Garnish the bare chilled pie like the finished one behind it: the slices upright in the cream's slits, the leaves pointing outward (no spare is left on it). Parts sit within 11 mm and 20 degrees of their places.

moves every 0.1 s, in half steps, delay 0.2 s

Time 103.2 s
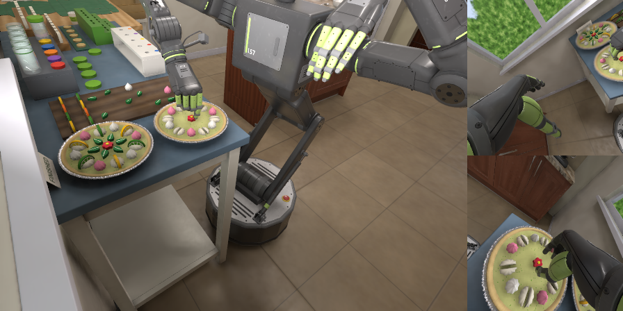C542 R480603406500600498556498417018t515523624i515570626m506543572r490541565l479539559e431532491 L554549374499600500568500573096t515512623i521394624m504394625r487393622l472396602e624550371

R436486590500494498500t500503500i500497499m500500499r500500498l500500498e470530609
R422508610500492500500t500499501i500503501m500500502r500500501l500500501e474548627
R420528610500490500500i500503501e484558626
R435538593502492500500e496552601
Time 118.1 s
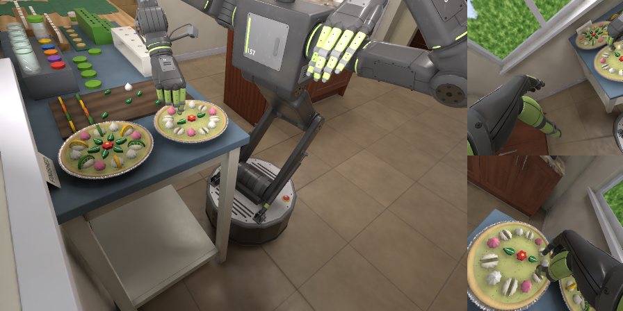C542 R469598402500600498543498410014t515526625i515566626m506544574r491540566l479539559e431530492 L554549374499600500568500573096t515512623i521394624m504394625r487393622l472396602e624550371

R421498510500580500500e512472519
R415500510500584502500e496502516
R409498511500590502500e483528510
R401498511500598500500e482534498
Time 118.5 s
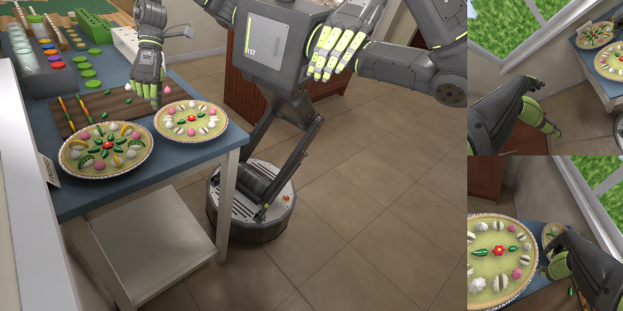C542 R453597404500600498490498401014t515526625i515566626m506544574r491540566l479539559e435521498 L554549375499600500568500573096t515512623i521394624m504394625r487393622l472396602e624550371

R399498512500598500500e492522481
R403500511500596502500e505506465
R415512510502590502500e512504453
R427528509502582502500e507518447
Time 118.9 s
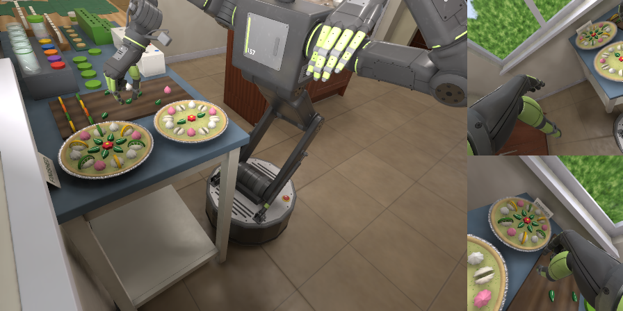C542 R431597406499600498427498431014t515526625i515566626m506544574r491540566l479539559e432526498 L553549375499600500568500573096t515512623i521394624m504394625r487393622l472396602e624550371

R441534510500568502500e498536454
R453528509500556500500e498536460
R467522507500540500500
R480512504500526502500
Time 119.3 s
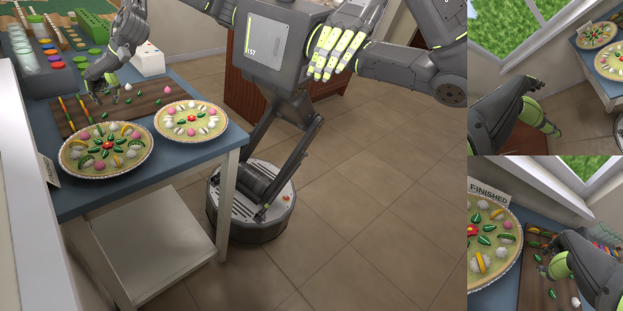C542 R416602408498600499402498481014t515526625i515566626m506544574r491540566l479539559e433530488 L554549374499600500568500573096t515512623i521394624m504394625r487393622l472396602e624550371

R492504505
R498500504500504500500
hold
hold
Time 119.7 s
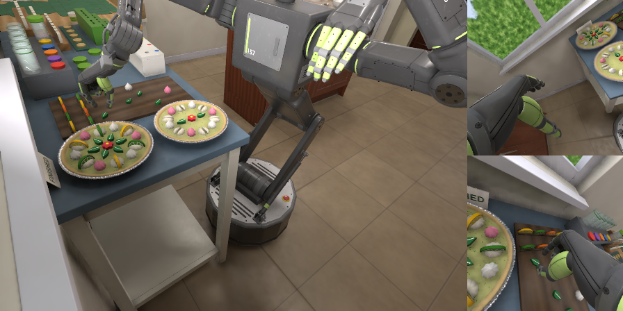C542 R412605408498600499400498498014t515526625i515566626m506544574r491540566l479539559e433534483 L554549374499600500568500573096t515512623i521394624m504394625r487393622l472396602e624550371

R500516502
R500534502500502500500
R500536502
R500526502t500507500i500493500
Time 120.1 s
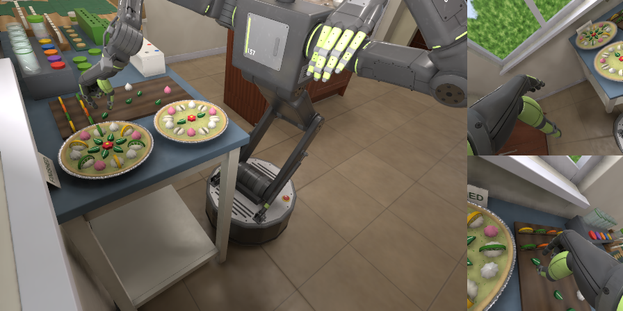C542 R412608408498600499400498499014t515526625i515566626m506544574r491540566l479539559e433534483 L554549375499600500568500573096t515512623i521394624m504394625r487393622l472396602e624550371

R500516504
R500508504i501492500
Rt500507499i501492499
Rt500504499
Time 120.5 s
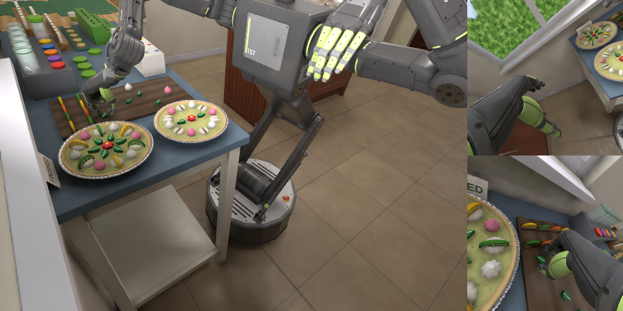C542 R412613408498600499400498499007t515530625i515561626m506544574r491540566l479539559e432538482 L554549374499600500568500573096t515512623i521394624m504394625r487393622l472396602e624550371

Rt501505498i501495498m500500499r500500499
Ri501496499m500500498r499500498l500500499
Rt501505499m500500497l500500498
R498496504500500500500i500497499r500500498
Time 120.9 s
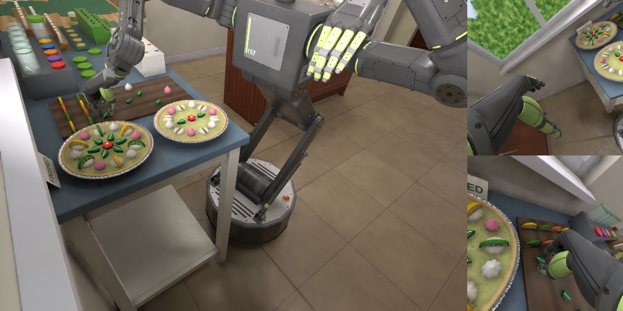C542 R412613408498600499400498499005t515531625i516558626m506544574r491540565l479539559e432538482 L554549375499600500568500573096t515512623i521394624m504394625r487393622l472396602e624550371

R498486502
R500470502e504482504
R502456502e507474505
R512460503
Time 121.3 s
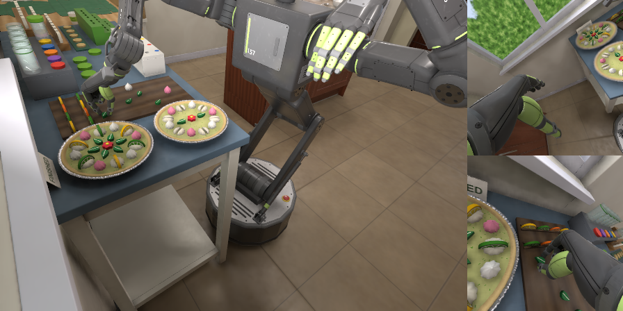C542 R412611408498600499400498499005t515531625i516558626m506544572r490540563l478539557e432537482 L553549374500600500568500573096t515512623i521394624m504394625r487393622l472396602e624550371

R524466500500498500500
R542458496
R564448494500496500500
R596464491500494500500e528466477
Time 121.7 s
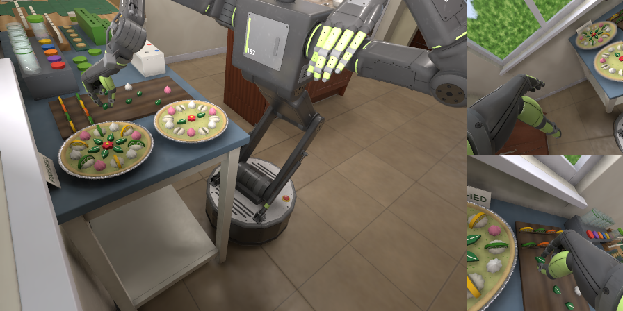C542 R416603408498600499400498499005t515531625i516558626m506544572r490540563l478539557e433533483 L554549375499600500568500573096t515512623i521394624m504394625r487393622l472396602e625550371

R621484486500494500500
R637494485502494500500
R643498484502494500500e550484437
R639498485500494500500e558484436
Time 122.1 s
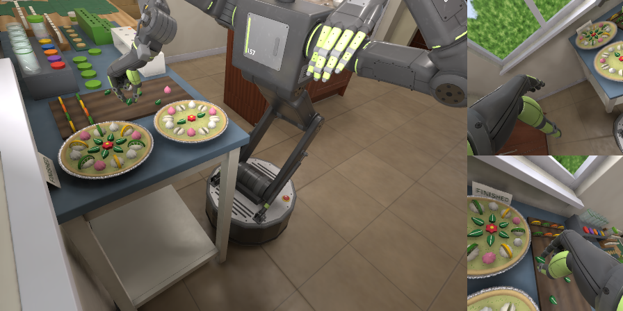C542 R439597405498600499400498495005t515531625i516558626m506544572r490540563l478539557e439526478 L554549375499600500568500573096t515512623i521394624m504394625r487393622l472396602e624550371

R631498485500494500500e560490438
R611506489500494498500e555498445
R590512491500496498500
R560516494500496498500
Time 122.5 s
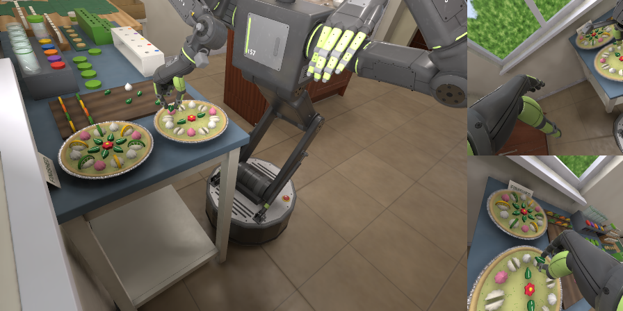C542 R469597401498600499401498490005t515531625i516558626m506544572r490540563l478539557e451523464 L554549374499600500568500573096t515512623i521394624m504394625r487393622l472396602e624550371

R534514497
R514508501
R504502502500500500500
hold
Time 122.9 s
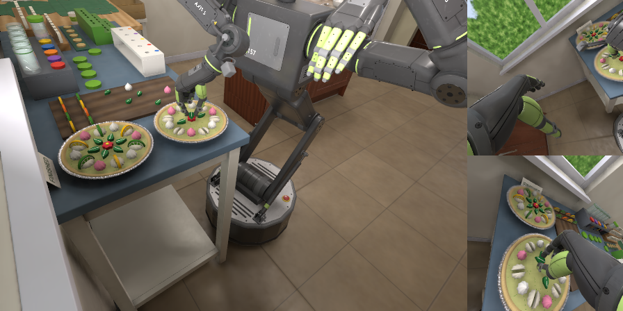C542 R481601399498600499401498488005t515531625i516558626m506544572r490540563l478539557e458525456 L554549374499600500568500573096t515512623i521394624m504394625r487393622l472396602e624549370

hold
R498512502498502500500e491520495
R496524500e487538489
R496528500e491534489
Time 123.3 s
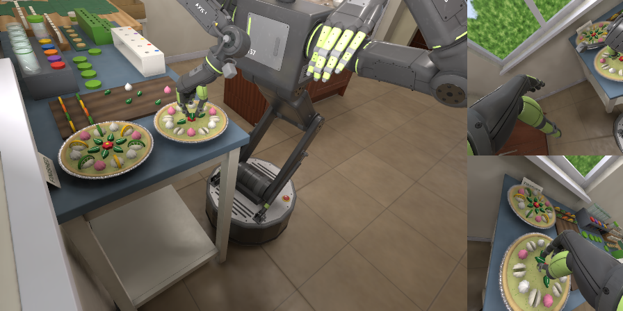C542 R481601399498600499401498488005t515531625i516558626m506544572r490540563l478539557e459525455 L554549375499600500568500573096t515512623i521394624m504394625r487393622l472396602e624549370

R498524502t500503499i500497499m500500499l500500499
R500516504t500501500i500499500l500500499
R500510504t500499500i500501500m500500501l500500501
Rt500497500i500503500m500500501l500500501
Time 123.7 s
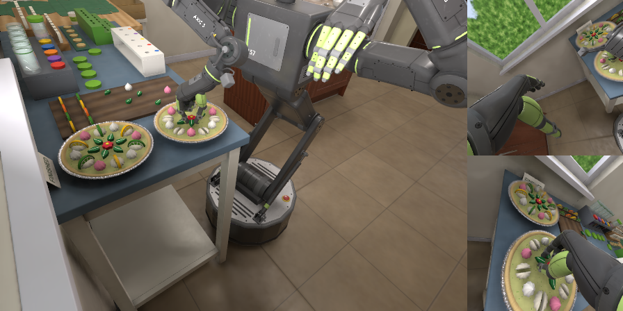C542 R480607398498600499401498489005t515531625i516558626m506544571r490540563l478539557e456531454 L553549374499600500568500573096t515512623i521394624m504394625r487393622l472396602e624549370

Rt500495500i499505500
Ri499507499m500500501r500500501l500500501
Rt500499500i499505500r500500502l501500501
R500498502t500502500m500499501
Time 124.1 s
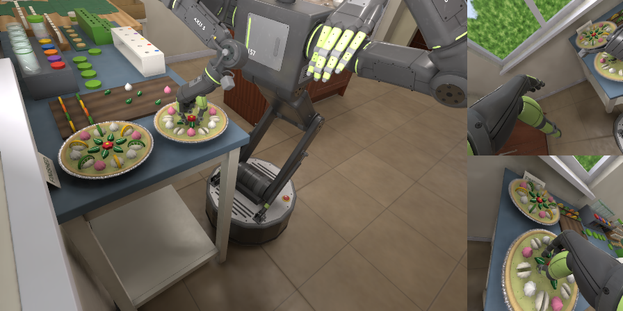C542 R480608399498600499401498489011t515527625i515562626m506544572r490540563l478539558e456532453 L554549374499600500568500573096t515512623i521394624m504394625r487393622l472396602e624550370

R500496502i500501500m500499501r500500502l501500501
R500488502
R500478502
R498468504
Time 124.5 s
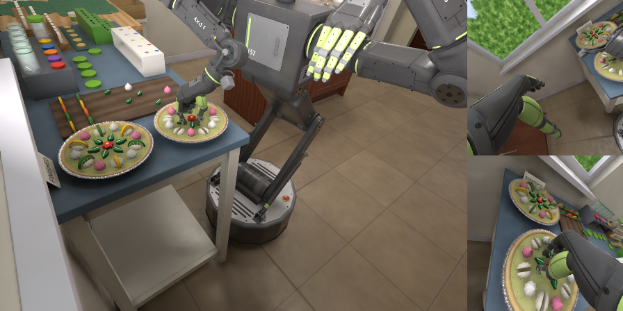C542 R480608398498600499401498489011t515528625i515565626m506544574r490540565l479539559e456532453 L554549374499600500568500573096t515512623i521394624m504394625r487393622l472396602e624550370

R498460504t500498499i500502500
R491464507500504500500
R479474514500506500500
R458480524500508500500t500499500
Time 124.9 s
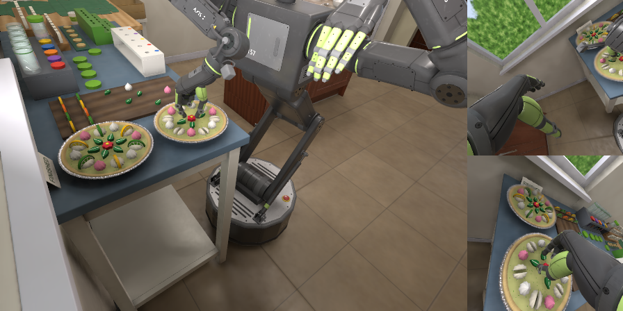C542 R480601399498600499401498489012t515528625i515566625m506543574r490540566l479539559e456529455 L554549374499600500568500573096t515512623i521394624m504394625r487393622l472396602e624550370

R435482536500512500500e462486544
R412490551500518500500e451488557
R397498560500520500500e442496570
R386500565500522500500e441502578
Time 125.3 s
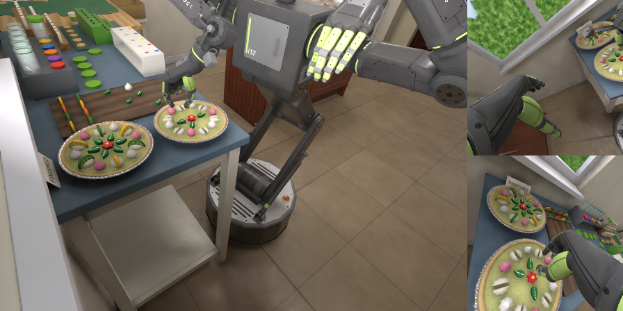C542 R469597405498600499400498497014t515526624i515567625m506543574r490540566l479539559e451526462 L554549374499600500568500573096t515512623i521394624m504394625r487393622l472396602e624550370

R382500566500522500500e444506584
R388504565500522500500e451510579
R395512560500522500500e460516570
R412526551500518500500e471520553
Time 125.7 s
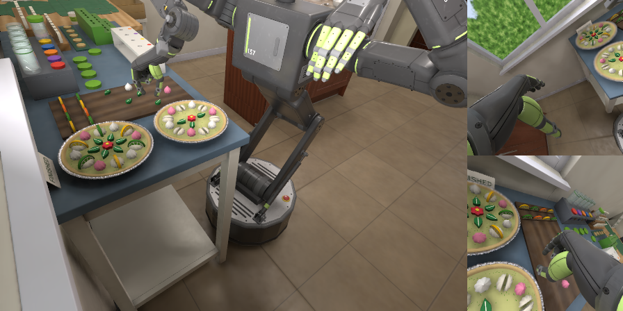C542 R444597419499600499401499514014t515526624i515567625m506543574r490540566l479539559e438526479 L553549375499600500568500573096t515512623i521394624m504394625r487393622l472396602e624550370

R432536541500516502500
R454530526500512502500
R471518517
R487508509500502500500
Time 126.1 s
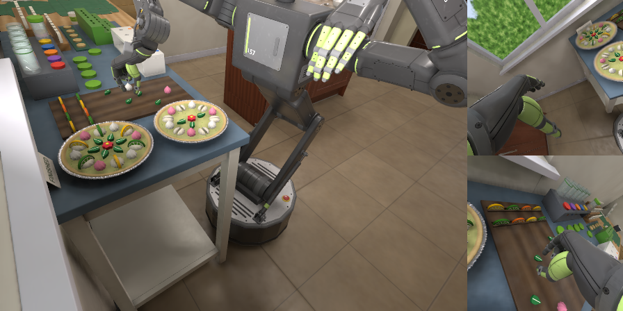C542 R426603429498600499404499527014t515526624i515567625m506543574r490540566l479539559e431531492 L554549375499600500568500573096t515512623i521394624m504394625r487393622l472396602e624550371

hold
hold
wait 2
R500514502500496500500
R500532500500492500500
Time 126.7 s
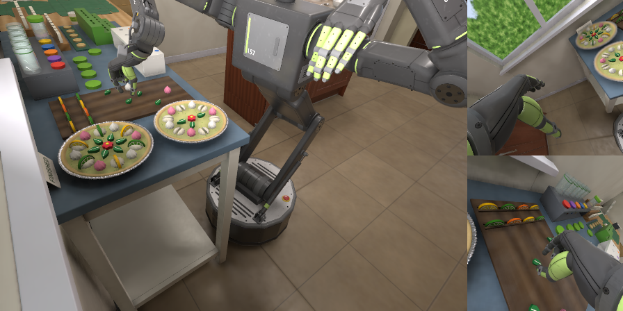C542 R423605430498600499404499529014t515526624i515567625m506543574r490540566l479539559e430533494 L554549375499600500568500573096t515512623i521394624m504394625r487393622l472396602e624550371

R500534502
R500526502t500505500i500496500
R500516502
R500508502i500495500
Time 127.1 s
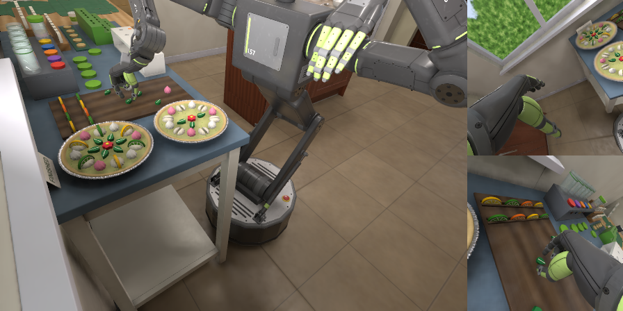C542 R423611430499600499403499525014t515526624i515567625m506543574r490540566l479539559e429535493 L554549375499600500568500573096t515512623i521394624m504394625r487393622l472396602e624550371

Rt500504500i500495500
R500502504t500504500i500495500
R498502504t500504500i500495500
Rt500501500i500498500
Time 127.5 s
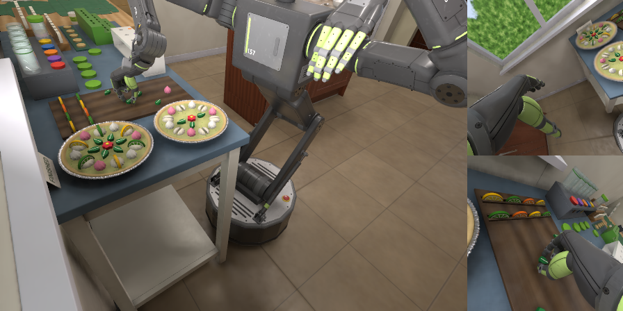C542 R423613430499600499403499525007t515531624i516563625m506543574r490540566l479539559e429537492 L554549375499600500568500573096t515512623i521394624m504394625r487393622l472396602e624550371

Rt500503499i500497499m500500499r500500499
R498494504m500500498r500500498l500500498
R498486504t501505499i501496499m500500497
R500468502r500501498
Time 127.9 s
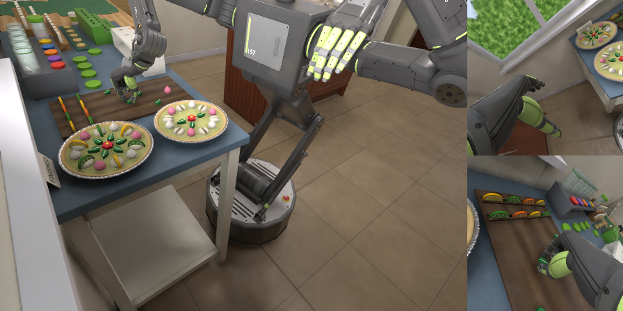C542 R424613430499600499403499525005t515531625i516559626m506543573r490540565l479539559e429537493 L554549375499600500568500573096t515512623i521394624m504394625r487393622l472396602e624550371

R502456502500498500500e507474509
R512460497500488500500
R523468492500476500500
R543460486500458500500
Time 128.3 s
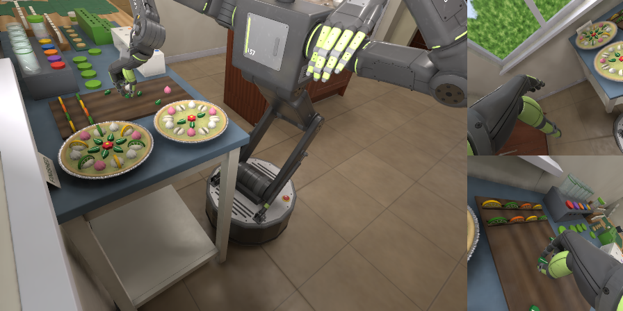C542 R424606430498600499403499524004t515532625i516559626m506543571r490541563l479539557e429534494 L553549374500600500568500573096t515512623i521394624m504394625r487393622l472396602e624550371

R562452478500440500500
R587466468500424500500e509476509
R609486459500412498500e508484495
R618496455500408498500e507494485
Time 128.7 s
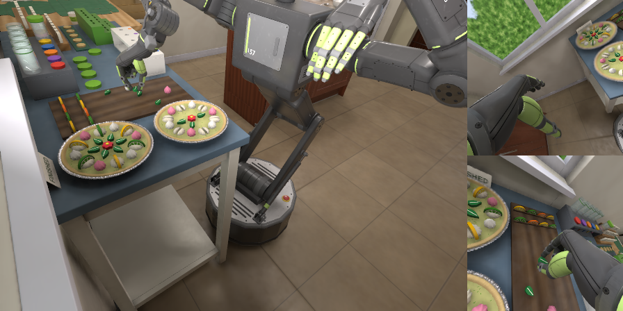C542 R435598425498600499401498487004t515532625i516559626m506543571r490541563l479539557e431529497 L554549375500600500568500573096t515512623i521394624m504394625r487393622l472396602e624550371

R616502455500408498500e506500477
R605508460500416498500e504508476
R587512468498430498500e502512476
R560518478498450498500
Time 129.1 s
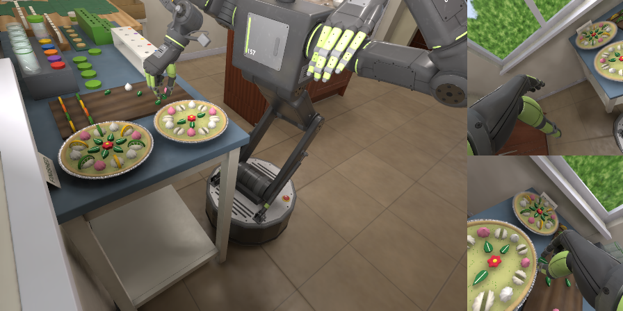C542 R460597415499600499432499427004t515532625i516559626m506543571r490541563l479539557e432527494 L554549375499600500568500573096t515512623i521394624m504394625r487393622l472396602e624550371

R535516487498468498500
R516510494
R504502500500496500500
hold
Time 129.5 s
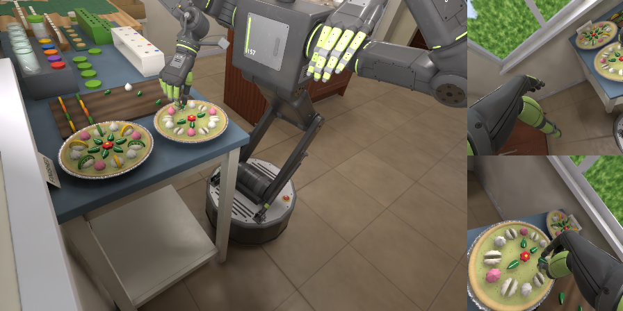C542 R472601410499600498460498408004t515532625i516559626m506543571r490541563l479539557e432529489 L554549374499600500568500573096t515512623i521394624m504394625r487393622l472396602e624550371

hold
R500512502498498498500
R500524500498496498500
R500528500
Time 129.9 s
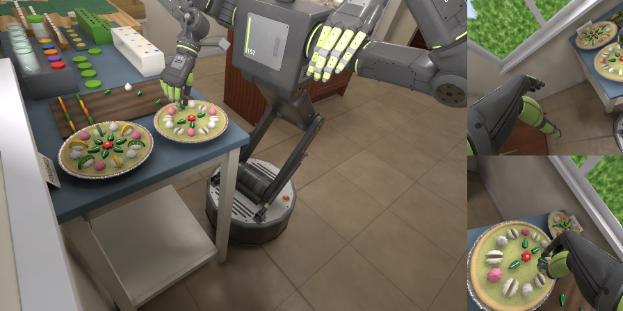C542 R472601410499600498461498408004t515532625i516559626m506543571r490541563l479539557e433530489 L554549374499600500568500573096t515512623i521394624m504394625r487393622l472396602e624550371

R500522502t500503499i500497499r500500499l500500499
R500516502t500501500i500499500r500500499l500500499
R500510502t500499500i500501500r500500501l500500501
Rt500497500i500503500r500500501l500500501
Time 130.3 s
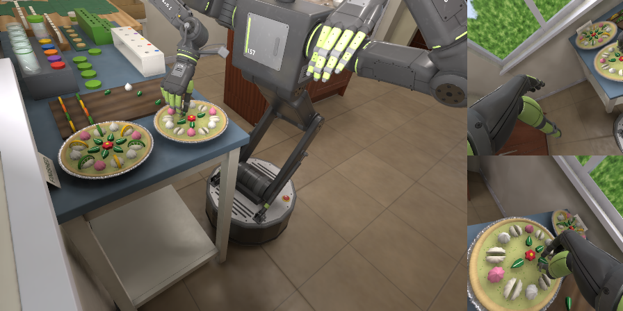C542 R472607409500600498463498407004t515532625i516559626m506543571r490541563l479539557e431534487 L554549374499600500568500573096t515512623i521394624m504394625r487393622l472396602e624550371

Rt500495500i499505500
hold
Rt500499500i499504500m500500501r500500501l500500501
R500496504m500500502
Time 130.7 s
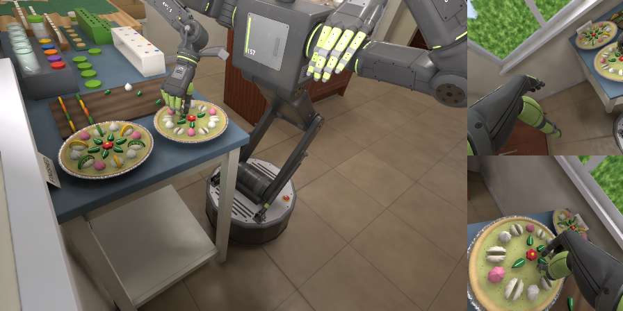C542 R472608409500600498462498407010t515528625i516563626m506543571r491541563l478539558e431535487 L554549374499600500568500573096t515512623i521394624m504394625r487393622l472396602e624550371

R500488504r500500502
R500478502m500500502l501500501
R498468502r500499501e507476509
R498460502t500498500i500502500
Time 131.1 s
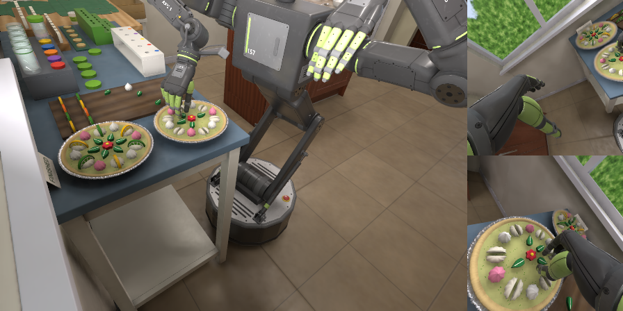C542 R472607409500600498462498407011t515528625i515565626m506543573r491541565l478539558e431534487 L554549374499600500568500573096t515512623i521394624m504394625r487393622l472396602e624550371

R495466507500510500500
R487476513500524500500
R474480525500546500500
R461480536500566500500e514474497
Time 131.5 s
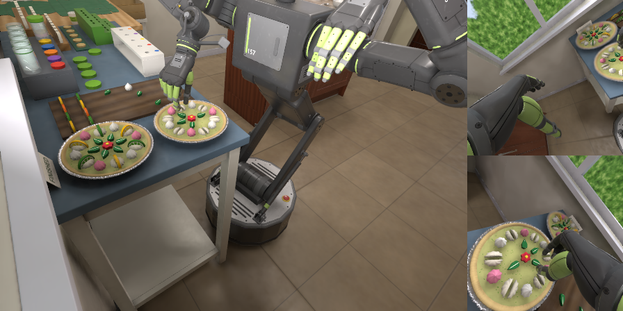C542 R472600410500600498457498410014t515527625i515567626m506544574r491540566l479539559e433529489 L554549375499600500568500573096t515512623i521394624m504394625r487393622l472396602e624550371

R450486547500582500500e516474494
R441496554500594502500e513482491
R439512556500598502500e510496481
R441524554500596500500e506506477
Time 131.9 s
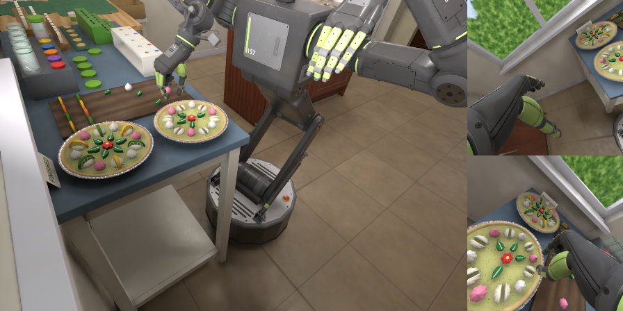C542 R463597418500600498417498444014t515526625i515567626m506544574r491540566l479539559e435525489 L554549375499600500568500573096t515512623i521394624m504394625r487393622l472396602e624550371

R448532547502588500500
R457532538502576502500
R471524529500554502500
R482514518500534502500
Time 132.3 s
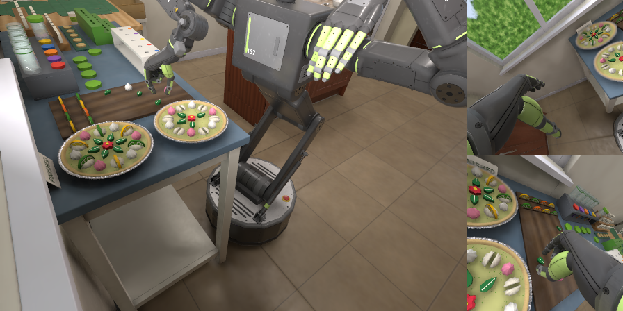C542 R451602429499600499400499509014t515526625i515567626m506544574r491540566l479539559e435526486 L554549375499600500568500573096t515512623i521394624m504394625r487393622l472396602e624549371

R491506511500516500500
hold
R500498504500500500500
R500498502
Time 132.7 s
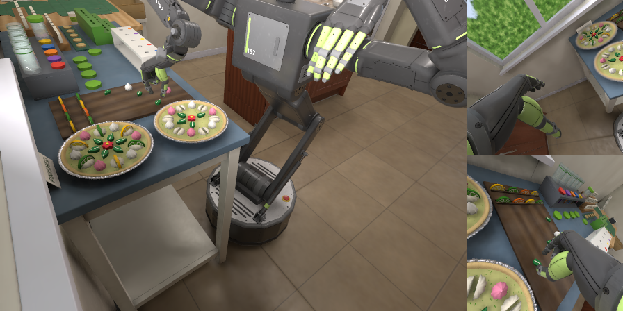C542 R447605432498600499405499531014t515526625i515567626m506544574r491540566l479539559e435529484 L554549374499600500568500573096t515512623i521394624m504394625r487393622l472396602e625550371

R500502502
R498516502500498500500
R498530502500494500500
R500532504
R500526504t500507500i500493500
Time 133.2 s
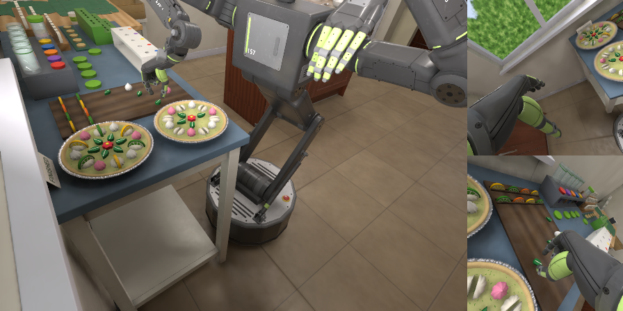C542 R447607432498600499405498530014t515526625i515567626m506544574r491540566l479539559e434530484 L554549374499600500568500573096t515512623i521394624m504394625r487393622l472396602e625550371

R500518502e501502494
R500510502i500493500e502500496
Rt500506500i501492500
Rt501506500i501493500
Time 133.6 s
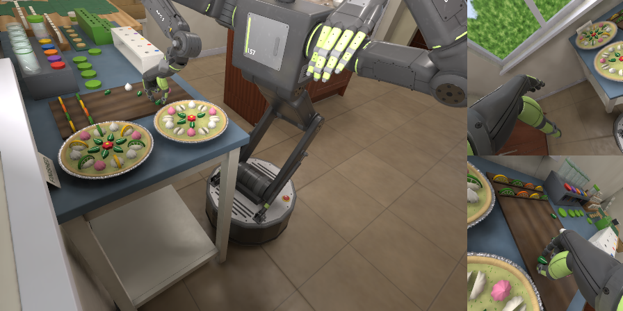C542 R447613432498600499404499528008t515530625i515562626m506544574r491540566l479539559e434532482 L554549374499600500568500573096t515512623i521394624m504394625r487393622l472396602e624550371

Rt501504499i501495498
Rm500500498r499500498l500500499
R498502502l500500498
R498496502m500500497
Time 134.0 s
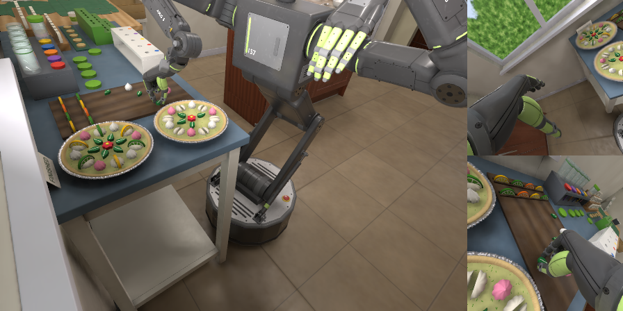C542 R448613432498600499404499528004t515532626i516559627m506544574r491540566l479539559e434532482 L554549375499600500568500573096t515512623i521394624m504394625r487393622l472396602e624550371

R498486502
R500468502i500497499r500501499l500500499
R502456502
R516454494500494500500
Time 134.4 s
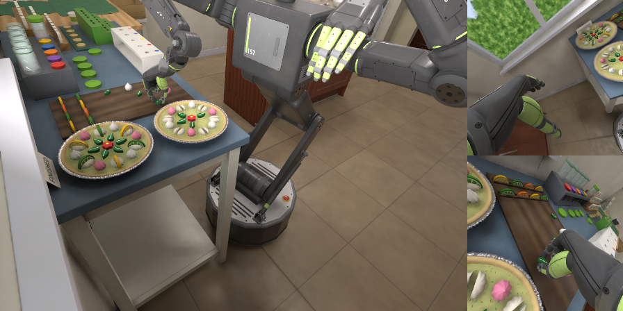C542 R447612432498600499404499528005t515532625i516559626m506544571r490540564l479539557e434532482 L554549374499600500568500573096t515512623i521394624m504394625r487393622l472396602e624550371

R533458485500486500500
R561458468500474500500
R586458454500466500500e546468451
R603476446500464500500e556476434
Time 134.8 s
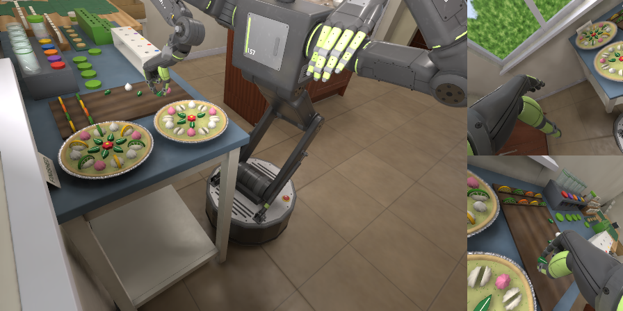C542 R451603430498600499403498523005t515532625i516559626m506544571r490541563l478539557e436527483 L554549375499600500568500573096t515512623i521394624m504394625r487393622l472396602e624550371

R605498446500464500500e555494426
R581516460500472500500e542508438
R550522475500482498500e528512459
R521514490498490498500
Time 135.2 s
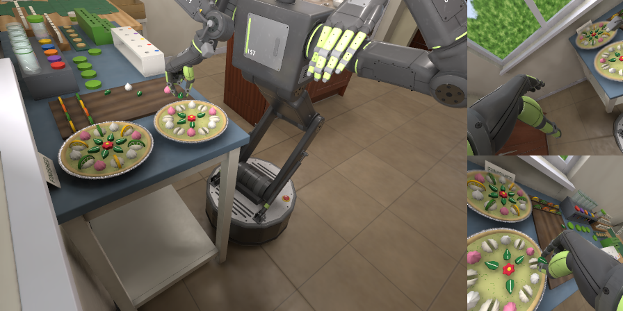C542 R469598420498600499400498500005t515532625i516559626m506544571r490541563l478539557e447523469 L554549374499600500568500573096t515512623i521394624m504394625r487393622l472396602e624550371

R504504500
hold
hold
R498512502500498500500
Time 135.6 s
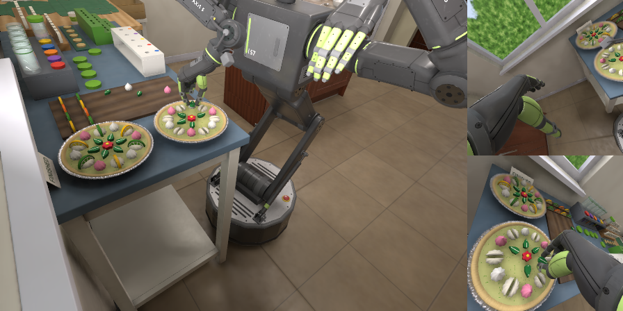C542 R479601414498600499401498488005t515532625i516559626m506544571r490541563l478539557e451524463 L554549375500600500568500573096t515512623i521394624m504394625r487393622l472396602e624550370

R496524502
R496528502
R498524502t500503499i500498500
R498516502t500501500i500499500
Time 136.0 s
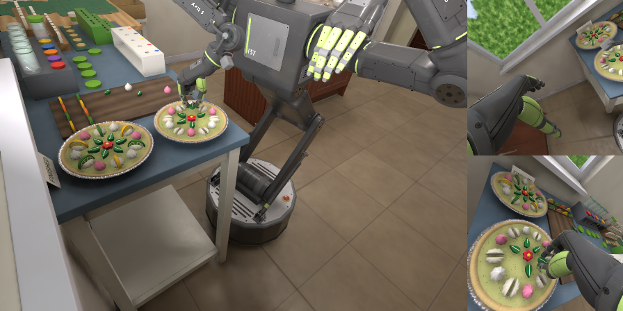C542 R479604414498600499401498487005t515532625i516559626m506544571r490541563l478539557e450526463 L554549375499600500568500573096t515512623i521394624m504394625r487393622l472396602e624550370

R500508502t500499500i500501500
Rt500496500i500503499
Rt500495500i499505500
R498498502i499506500m500500502r500500501l500500501
